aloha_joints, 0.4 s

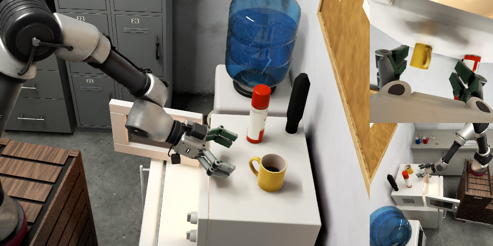R joints -39 24 118 56 -38 -33, 842 175 1013, 91 7 -41, -7 100 2, 99. Camera 882 -700 1936, -13 72 -68, 98 20 2
[-0.677, 0.416, 2.061, 0.981, -0.666, -0.569, 0.89]

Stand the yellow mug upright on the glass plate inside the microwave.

[-0.642, 0.499, 1.933, 1.139, -0.739, -0.698, 0.89]
